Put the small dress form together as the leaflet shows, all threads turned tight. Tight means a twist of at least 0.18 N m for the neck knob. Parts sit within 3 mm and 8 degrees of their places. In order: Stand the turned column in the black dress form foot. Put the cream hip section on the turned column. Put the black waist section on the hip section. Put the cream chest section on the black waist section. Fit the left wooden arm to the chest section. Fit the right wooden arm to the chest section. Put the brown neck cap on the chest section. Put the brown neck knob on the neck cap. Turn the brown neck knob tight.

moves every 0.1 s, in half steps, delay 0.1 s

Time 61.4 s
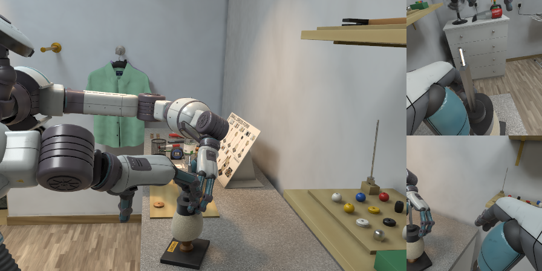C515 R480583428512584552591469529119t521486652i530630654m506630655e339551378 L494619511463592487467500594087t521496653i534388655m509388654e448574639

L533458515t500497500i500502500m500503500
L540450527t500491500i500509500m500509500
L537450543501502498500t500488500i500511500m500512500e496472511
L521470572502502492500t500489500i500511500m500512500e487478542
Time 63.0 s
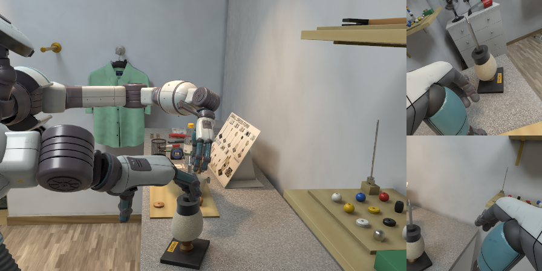C515 R480584428512584552591469529119t521486652i530630654m506630655e339551378 L498613578485599496475500597053t522479653i534406655m509405654e422570684

L488512605503504490500e438500556
L487512601503504490500e442500551
L487510594505504491500e444500545
L490508585505504491500e451500537
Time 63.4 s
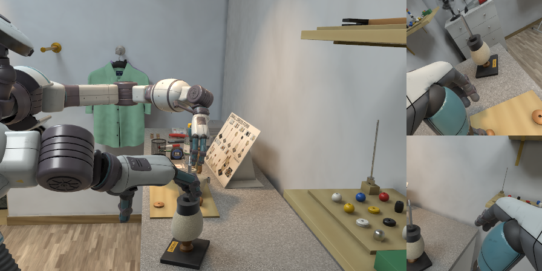C515 R480583428512584552591469529119t521486652i530630654m506630655e339551378 L495615599493600498478501597054t522479653i534405655m509405654e409570695

L492508573504504493500e457498530
L493522556502502494500
L496532541501502496500
L499536523
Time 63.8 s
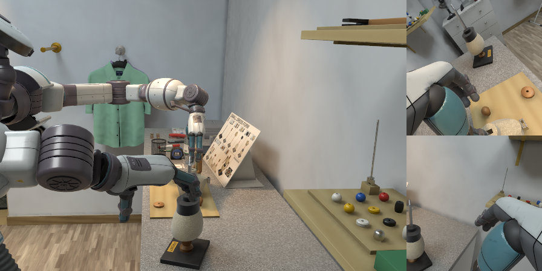C515 R480584428512584552591469529119t521486652i530630654m506630655e339551378 L494617615499600500480500598054t522479653i534405655m509405654e400570702

L499536508
L500522500
hold
hold
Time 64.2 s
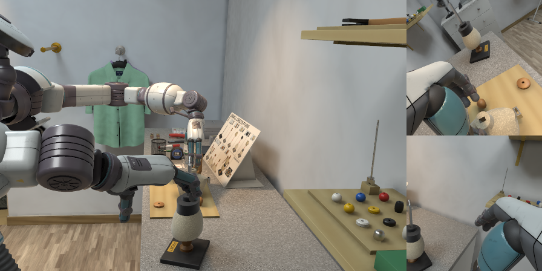C515 R480583428512584552591469529119t521486652i530630654m506630655e339551378 L493624618499600500481500598054t522479653i534405655m509405654e398573703

L500500500
L500502500
L500512500
L500522500
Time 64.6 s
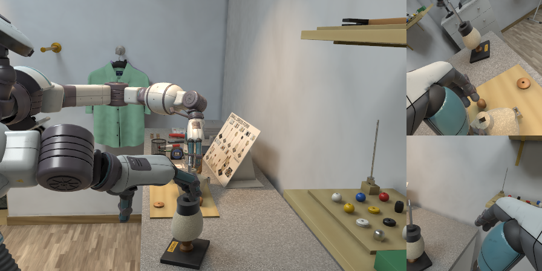C515 R480583428512584552591469529119t521486652i530630654m506630655e339551378 L493624618499600500481500598054t522479653i534405655m509405654e398572703

L500532500
L500536500
L500534500
L500524500
